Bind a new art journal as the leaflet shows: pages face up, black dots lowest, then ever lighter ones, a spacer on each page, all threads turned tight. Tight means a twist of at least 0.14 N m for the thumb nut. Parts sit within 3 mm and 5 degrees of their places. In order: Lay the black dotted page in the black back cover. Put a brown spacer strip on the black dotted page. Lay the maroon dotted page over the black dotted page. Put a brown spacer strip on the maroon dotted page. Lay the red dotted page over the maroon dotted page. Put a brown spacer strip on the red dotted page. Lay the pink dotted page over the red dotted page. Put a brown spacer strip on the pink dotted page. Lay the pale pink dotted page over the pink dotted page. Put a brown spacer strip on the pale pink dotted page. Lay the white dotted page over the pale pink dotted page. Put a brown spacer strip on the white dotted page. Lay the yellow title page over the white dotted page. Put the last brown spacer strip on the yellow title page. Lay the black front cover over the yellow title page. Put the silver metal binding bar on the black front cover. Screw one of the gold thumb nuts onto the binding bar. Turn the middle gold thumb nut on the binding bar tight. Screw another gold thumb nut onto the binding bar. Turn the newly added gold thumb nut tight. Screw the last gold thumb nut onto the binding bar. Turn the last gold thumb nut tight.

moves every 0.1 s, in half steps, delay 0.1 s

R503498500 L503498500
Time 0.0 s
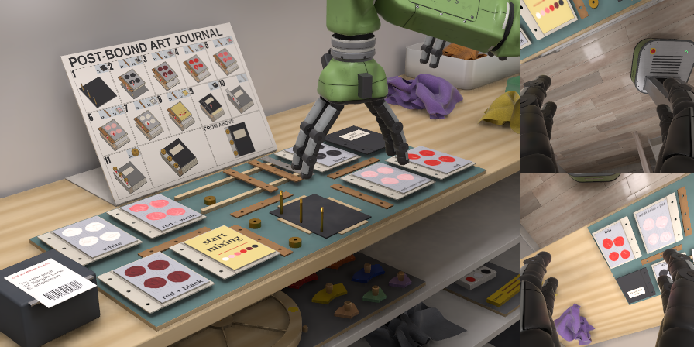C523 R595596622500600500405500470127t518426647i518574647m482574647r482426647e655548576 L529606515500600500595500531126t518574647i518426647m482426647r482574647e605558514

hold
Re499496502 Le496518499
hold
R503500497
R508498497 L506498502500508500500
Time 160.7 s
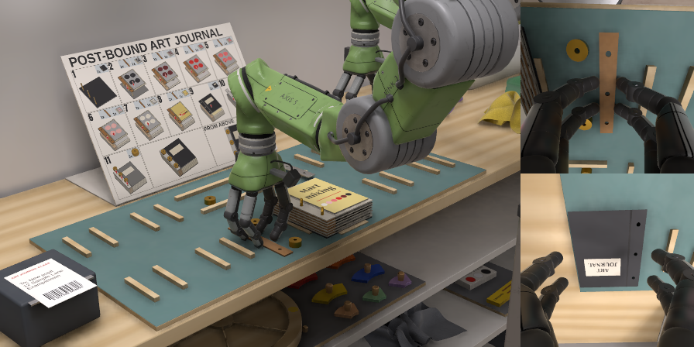C523 R554637664500600500426500433104t518440646i518560646m482560647r482440646e588574595 L496652549500600500425500433018t518517647i518483647m482483647r482517647e537584484

hold
Lt500501499i500499500
hold
Lr500501500
hold
Lt500500501
hold
Lt500496501i500504501m500504501r500496501
Lt500495500
Lt500495500i500505500m500505500r500495500
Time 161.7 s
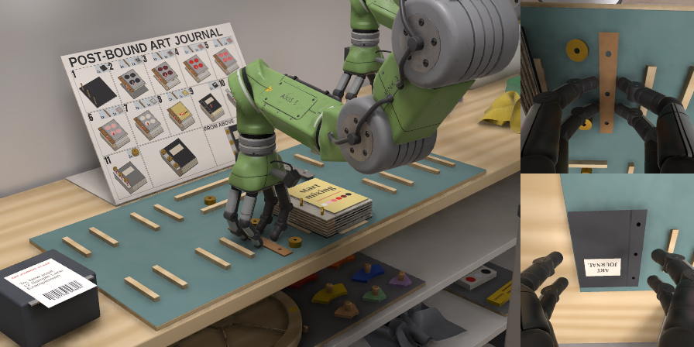C523 R554637664500600500426500433104t518440646i518560646m482560647r482440646e588574595 L496652549500600500425500433019t518518647i518483646m482483646r482517646e537584484

Lt500494499i500506499m500506499r500494499
Lt500497499i500506498m500506498r500493498
L501506496500500500500t500494497i500511496m500509496r500489496
L501500496i500510496m500509496r500490496
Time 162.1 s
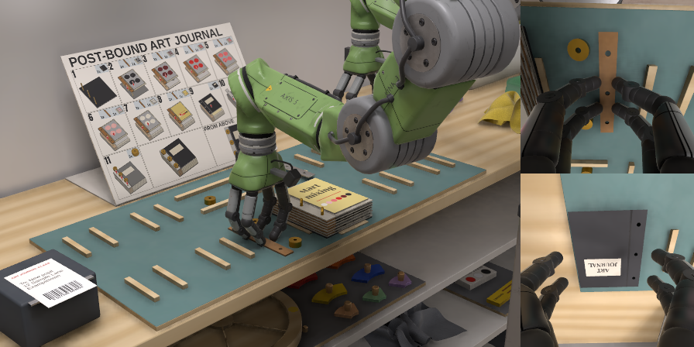C523 R554637664500600500426500433104t518440646i518560646m482560647r482440646e588574595 L496652549500600500426500433010t518512646i518486647m482487647r482513647e537584484

L502494494t500495498i500510496m500509496r500490496
L501480496t500495499i500510496m500511496r500489496
L500466497t500494498i500511496r500487495
L501448498t500493497i500512495m500513495r500486494
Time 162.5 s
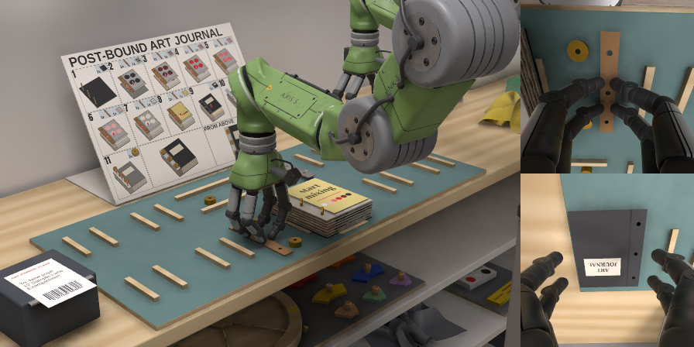C523 R553637664500600500426500433104t518440646i518560646m482560647r482440646e588574595 L496651549500600500426500433004t518510645i518489646m482489646r482512646e537584483

L503434497
L507436504
L519458511
L544482525
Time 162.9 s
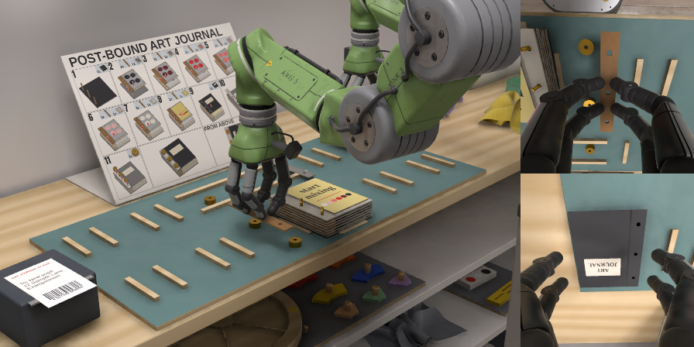C523 R554637664500600500426500433104t518440646i518560646m482560647r482440646e588574595 L496639549500600500426500433004t518510646i518489646m482489646r482512647e537580483

L574498542
L580504545
L561508534
L535506517
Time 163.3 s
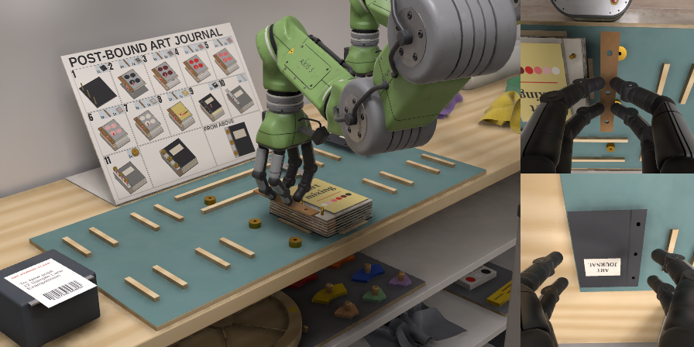C523 R554637664500600500426500433104t518440646i518560646m482560647r482440646e588574595 L509637557499600500425499433004t518510646i518489646m482489646r482512647e537579485

L516504506
hold
hold
hold
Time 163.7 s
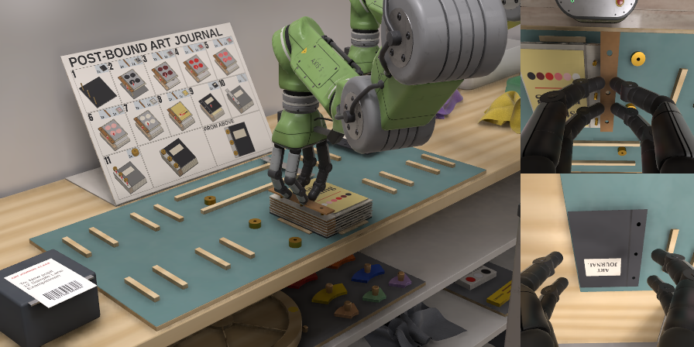C523 R554637664500600500426500433104t518440646i518560646m482560647r482440646e588574595 L514638559500600500426500433004t518510646i518489646m482489646r482512647e537579486

L501500511
L505500522500498500500
L505500525
L504500520
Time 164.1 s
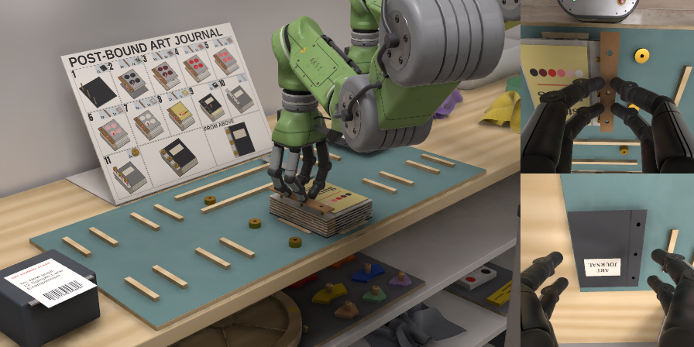C523 R554637664500600500426500433104t518440646i518560646m482560647r482440646e588574595 L514638562500600500426500433004t518510646i518489646m482489646r482512647e536579488

L502502513
L502502504
L501502498
L500502497
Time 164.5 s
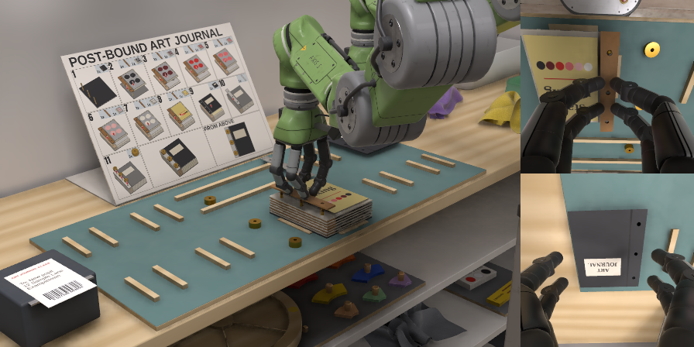C523 R554637664500600500426500433104t518440646i518560646m482560647r482440646e588574595 L514639565500600500426500433004t518510646i518489646m482489646r482512647e536579491

L500506497
L500508500
L500512500
L501514498
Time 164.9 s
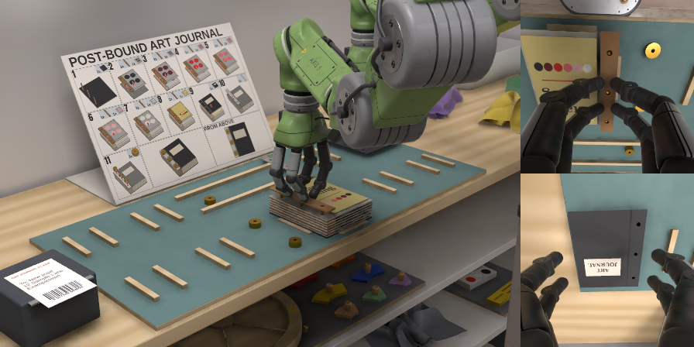C523 R554637664500600500426500433104t518440646i518560646m482560647r482440646e588574595 L514640565500600500426500433004t518510646i518489646m482489646r482512647e536579491

L501514496
L500508497
L500504497
hold
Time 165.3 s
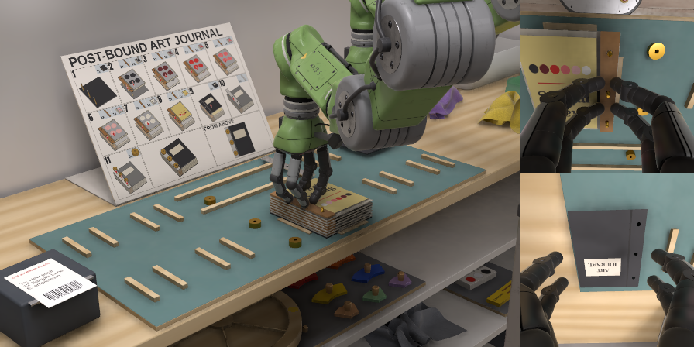C523 R554637664500600500426500433104t518440646i518560646m482560647r482440646e588574595 L514643565500600500426500433004t518510646i518489646m482489646r482512647e536580491

hold
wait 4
R498512499 L501498498m500512495
R497530500 L501496498t500497498i500507497m500508496r500491496
R496542499 L500490497t500502500i500500499m500500499r500498498
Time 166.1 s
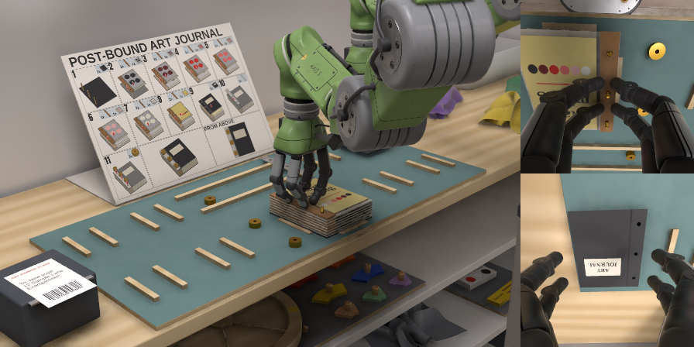C523 R554638664500600500426500433104t518440646i518560646m482560647r482440646e588574595 L514643565500600500426500433004t518510646i518489646m482489646r482512647e536580491

R497544500 L500486497t500505501i500496501m500496501r500503500
R498540499 L501478498t500505501i500495501m500495501r500503500
R500532497 L500472497500498500500i500495501m500495501
R500520497 L491476492500488500500m500498500
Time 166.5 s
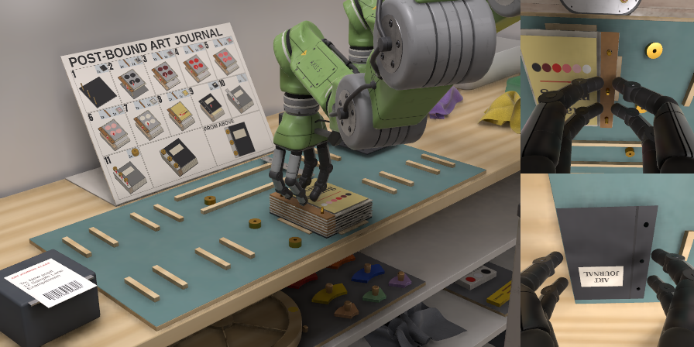C523 R553647665500600499426500433104t518440646i518560646m482560647r482440646e587575596 L514640565500600500426500433011t518514646i518487646m482487647r482514646e536579491

R501510498 L478482486500474500500i500499500
L457484476500452500500
L439480466500432500500
L430482461500420500500
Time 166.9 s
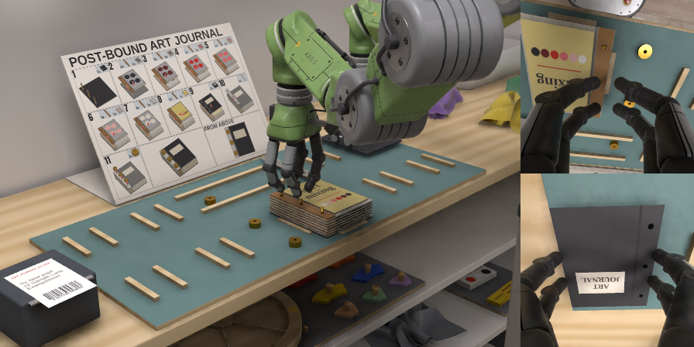C523 R553650665500600500426500433104t518440646i518560646m482560646r482440646e587575597 L510636562500600500440500420015t518515646i518484647m482485647r482515646e535577490

L429486460500418500500e494494495
L429492460500420500500
L429496460499420502500
L429502460499418502500
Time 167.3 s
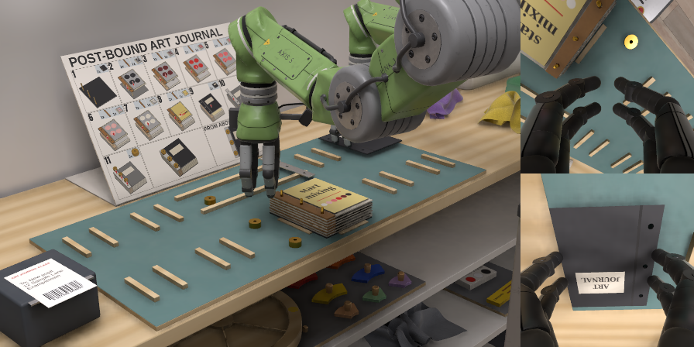C523 R553650665500600500426500433105t518440646i518560646m482560646r482440646e587575596 L495633555501600500493500400015t518515646i518484647m482485647r482515646e534575488

L429506460499418502500
L430510461502420501500
L432514463500422503500
Rt501499501i500500501 L449512470499440502500
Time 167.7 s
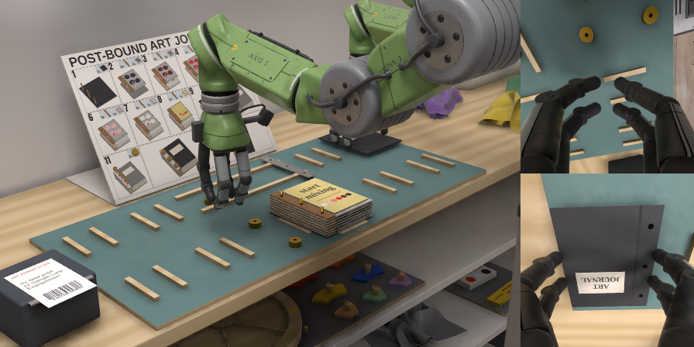C523 R553650665500600500426500433105t518440646i518560646m482560646r482440646e587575596 L480634547501600500550500413015t518515646i518484647m482485647r482515646e531574489

L469508481499462502500
L487504491
L495500496502496501500
Rt500501500
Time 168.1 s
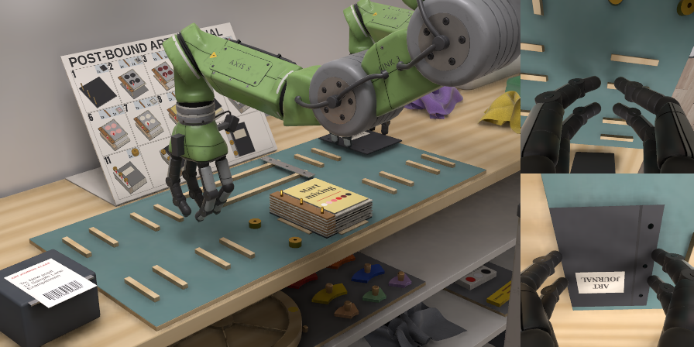C523 R553650665500600500426500433106t519439647i518560647m482560646r482440646e587575596 L472637543500600500574500433015t518515646i518484647m482485647r482515646e529574490

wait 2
Rt499501499
Ri500499499 L501500498
Rt500505499i500496499m500495500r500505500
Rt500510500i500491499m500489500r500511500
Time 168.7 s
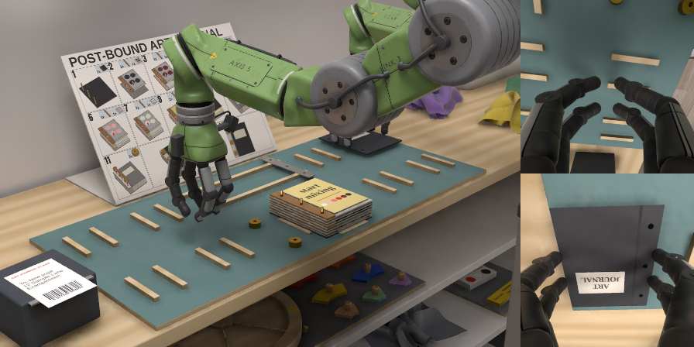C523 R553650665500600500426500433104t518440646i518560647m482560646r482440646e587575597 L472637542500600500574500433015t518515646i518484647m482485647r482515646e529574490

Rt500512500i500487500m500488500r500513500
Ri500495500m500495500r500512500
Rt500499501i500493501m500494501r500506501
Rt500506501i500482501m500483501r500516501
Rt500513501i500472500m500472500r500526500
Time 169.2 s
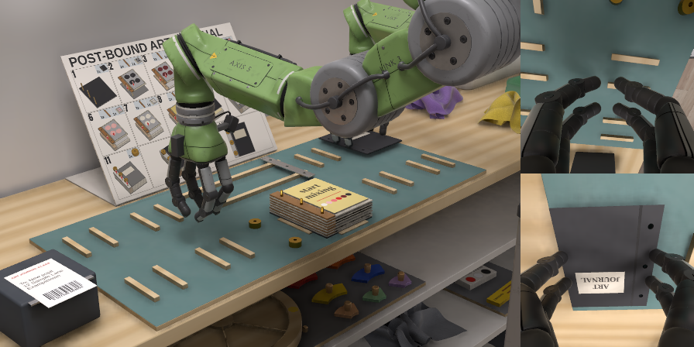C523 R553650665500600500426500433095t518446647i518556646m482557646r482444646e587575596 L472637542500600500574500433015t518515646i518484647m482485647r482515646e529574490

Rt500516500i500469499m500470499r500531499
Ri500470499
hold
R503498497
R503490497
R501478498
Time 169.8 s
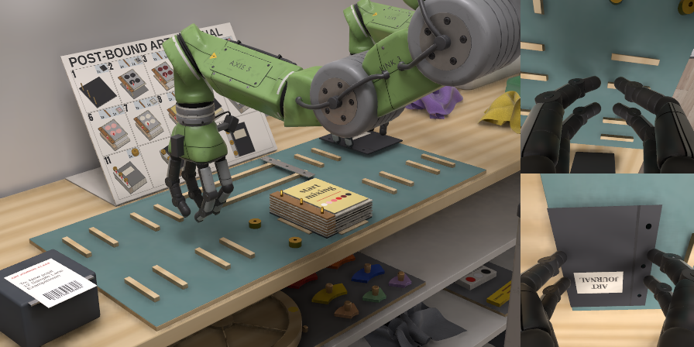C523 R553650664500600500426500433095t518445647i518555646m482555647r482443646e587575596 L472637542500600500574500433015t518515646i518484647m482485647r482515646e529574490

R500464500
R501460498
R500462497
R499470492
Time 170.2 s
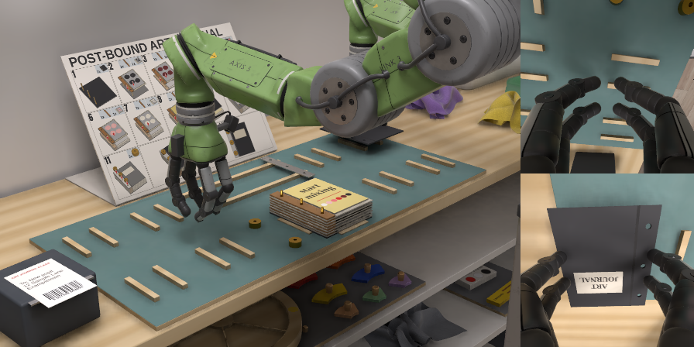C523 R553643664500600500426500433094t518445647i518555646m482555647r482443646e588575595 L472637543500600500574500433015t518515646i518484647m482485647r482515646e529574490

R494480476
R486484446
R474476407
R469474379
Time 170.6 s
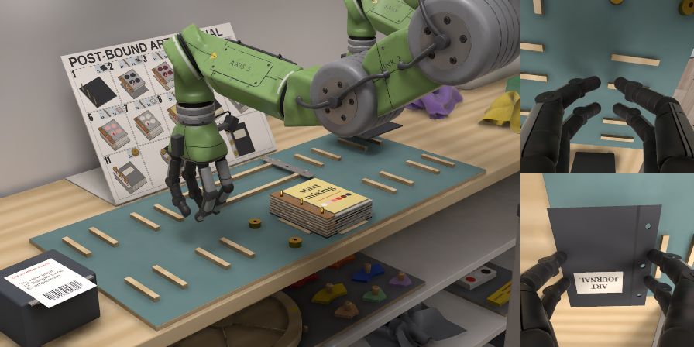C523 R551639657500600500426500433094t518445647i518555646m482555647r482443646e588577591 L472637543500600500574500433015t518515646i518484647m482485647r482515646e529574490

R466474368
R464478369
R463482371
R465488372
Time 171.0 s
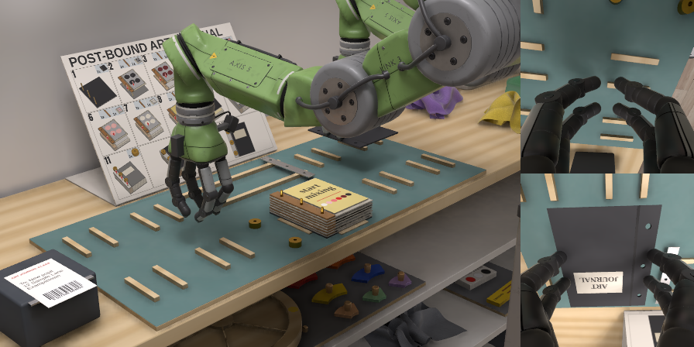C523 R543634631500600501426501433094t518445647i518555646m482555647r482443646e591583573 L472637542500600500574500433015t518515646i518484647m482485647r482515646e529574490

R465496372
R466504371
R464508369
R464510369
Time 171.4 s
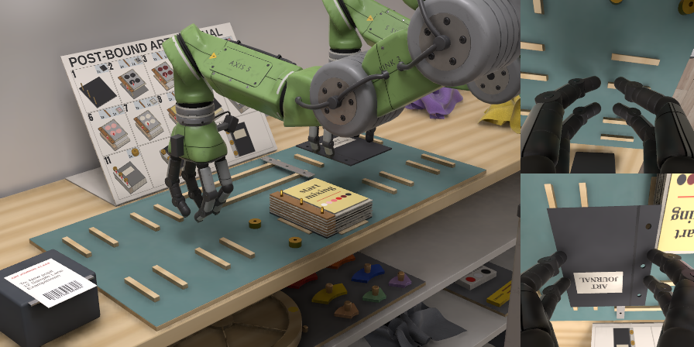C523 R536633605500600501425501433094t518445647i518555646m482555647r482443646e596586560 L472637542500600500574500433015t518515646i518484647m482485647r482515646e529574490

R464514369
R471516386
R481512418
R488508453
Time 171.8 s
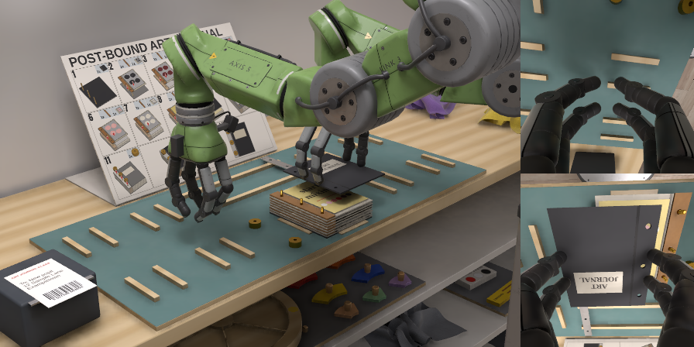C523 R529636581500600501426501433094t518445647i518555646m482555647r482443646e599589553 L472637542500600500574500433015t518515646i518484647m482485647r482515646e529574490

R494504479
hold
hold
hold
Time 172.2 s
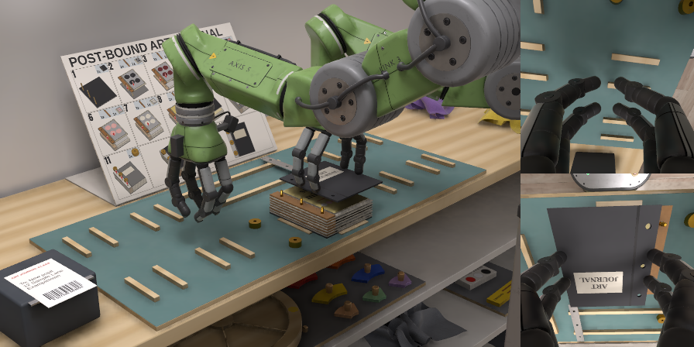C523 R528637577500600500425500433094t518445647i518555646m482555647r482443646e599590551 L472637542500600500574500433015t518515646i518484647m482485647r482515646e529574490

hold
R492498491 Lt500502500i500498500m500498500r500502500
R482500482 Lt500508500i500492500m500492500r500508500
R479502479 Lt500508500i500492500m500491500r500508500
R480502483 Lm500493500r500507500
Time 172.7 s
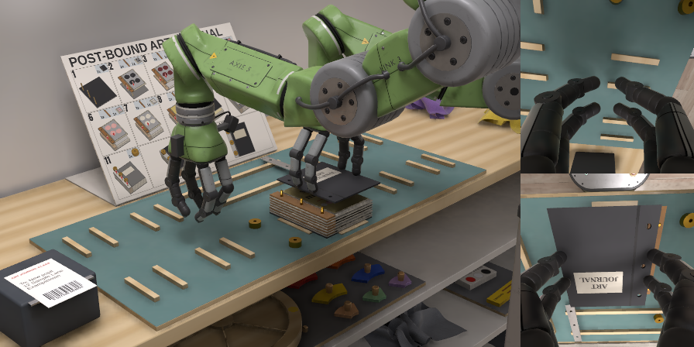C523 R526637575500600500426500433094t518445647i518555646m482555647r482443646e598590552 L472637542500600500574500433019t518518647i518482647m482483647r482517646e529574490

R489504488
R497504495 Lt500501500
R501506498 L503498500
R501506498
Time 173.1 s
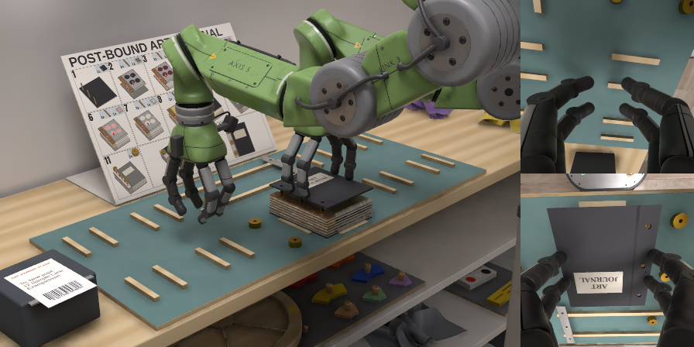C523 R523638572500600500426500433094t518445647i518555646m482555647r482443646e596590552 L472637542500600500574500433031t518524647i518476647m482476647r482524647e529574490

R501508498
R501508498
R503510500
R503510500
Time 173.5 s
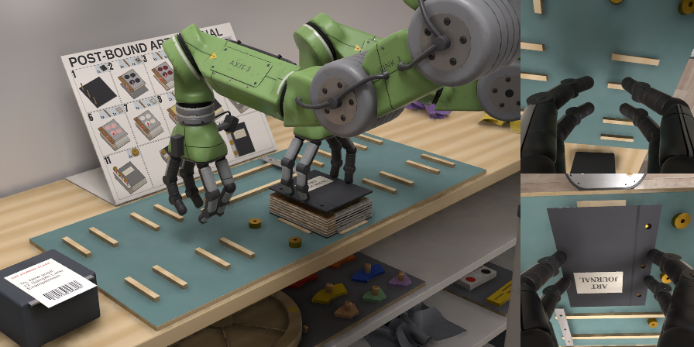C523 R523640572500600500426500433094t518445647i518555646m482555647r482443646e596590552 L472637542500600500574500433031t518524647i518476647m482476647r482524647e529574490

R502508501
R501506498
R501504498
hold
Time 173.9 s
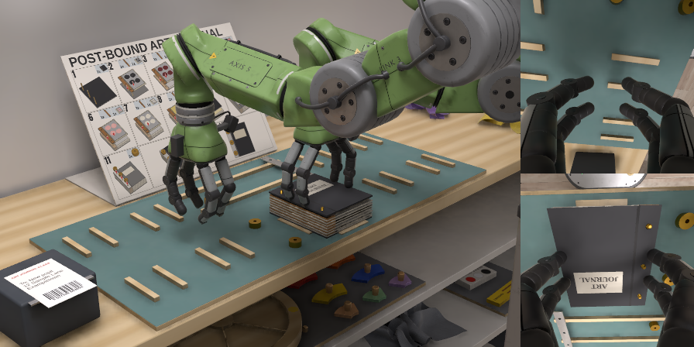C523 R523642572500600500425500433094t518445647i518555646m482555647r482443646e596591551 L472637542500600500574500433031t518524647i518476647m482476647r482524647e529574490

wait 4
R503498500
hold
hold
hold
R503498500t500515500i500474499m500474499r500529499
Rt500507501i500486501m500486501r500516501
R503496500t500498500i500500501m500500501r500502501
R501494498t500495500i500505500m500505500r500497500
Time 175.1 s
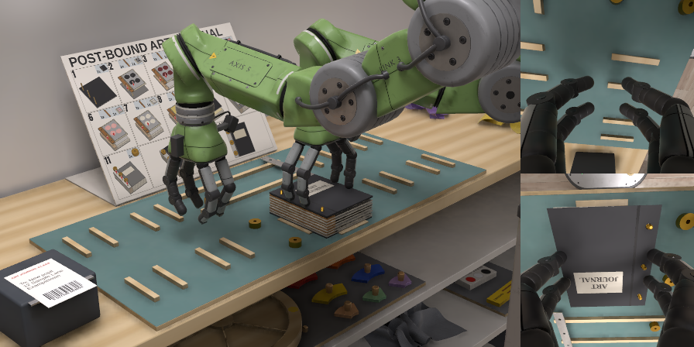C523 R523642573500600500426500433095t518445647i518555646m482555647r482443646e596591551 L472637542500600500574500433031t518524647i518476647m482476647r482524647e529574490

R501490498i500506500m500506500
R501486498r500496500
R503480500r500498500
R502474501
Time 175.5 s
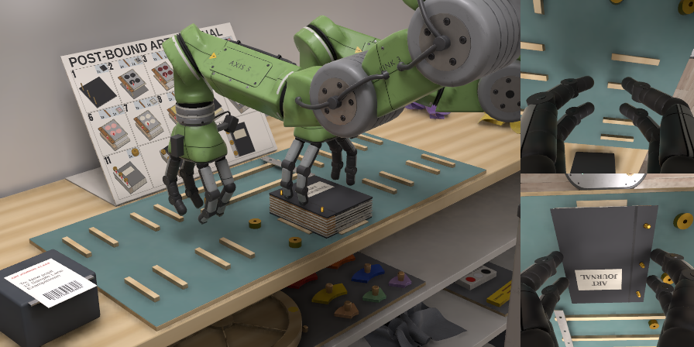C523 R523640572500600500426500433104t518440647i518560647m482560647r482441647e596591551 L472637542500600500574500433031t518524647i518476647m482476647r482524647e529574490

R503482500
R501492498
hold
hold
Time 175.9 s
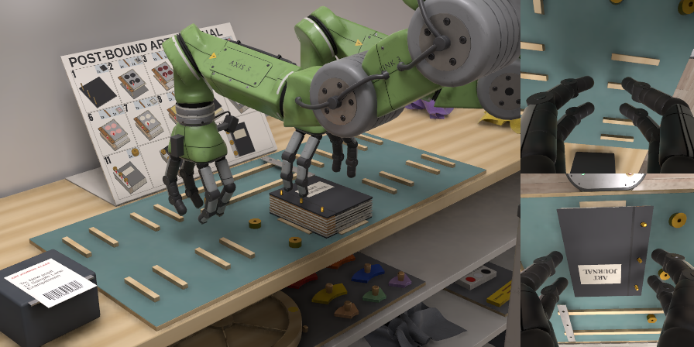C523 R523637573500600500426500433105t518440647i518560647m482560647r482440647e596590552 L472637542500600500574500433031t518524647i518476647m482476647r482524647e529574490

R499496507t500504500i500498500m500498500r500503500
R497494519t500510500i500492500m500492500r500508500
R493490536t500512500i500489500m500489500r500512500
R491488550i500488500m500489500r500512500
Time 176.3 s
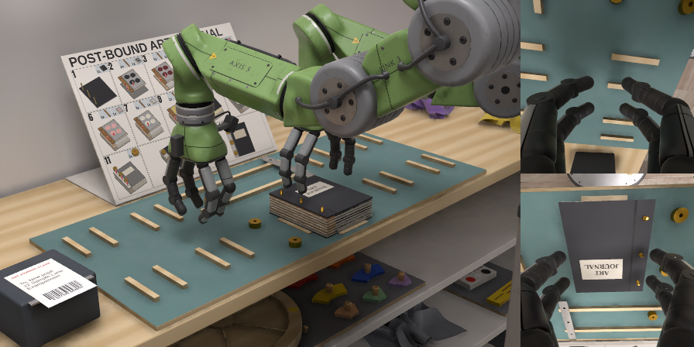C523 R522636575500600500426500433094t518446647i518556647m482556647r482444647e595589552 L472637542500600500574500433031t518524647i518476647m482476647r482524647e529574490

R489486559t500505500i500488500m500489500r500512500
R489488559t500503500i500488500m500489500r500512500
R487488558t500504500i500488500m500489500r500512500
R487490558t500506500i500488500m500488500r500512500
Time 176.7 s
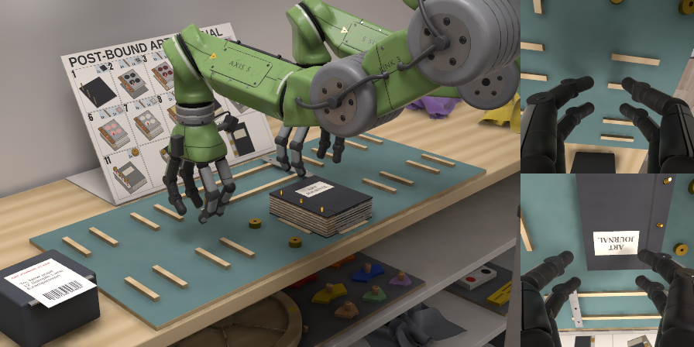C523 R520634587500600499426500433073t518454647i518542647m482543647r482459647e590587556 L472637542500600500574500433031t518524647i518476647m482476647r482524647e529574490

R489494559t500508500i500488500m500488500r500512500
R489496559t500509500i500488500m500488500r500512500
R489498559t500512500i500488500m500488500r500512500e474482530
R488498561t500512500i500487500m500487500r500512500e475480529 Le499504502
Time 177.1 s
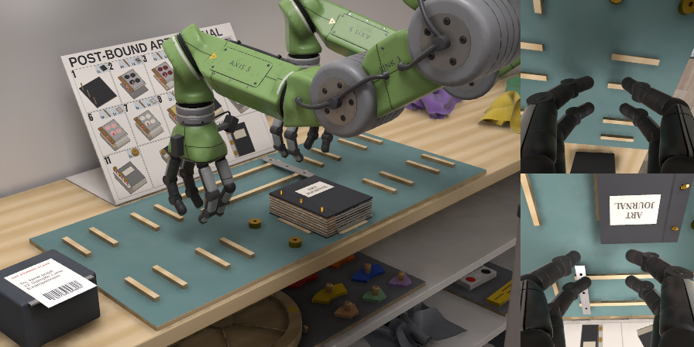C523 R517633600500600499426500433049t518463647i518528647m482529647r482473647e584585562 L472637542500600500574500433031t518524647i518476647m482476647r482524647e529574490

R489502559t500512500i500488500m500487500r500511500
R487504558t500513500i500494500m500494500r500505500
R487506558t500513500i500496500m500495500r500504500
R489508559t500504499i500493498m500493498r500507498
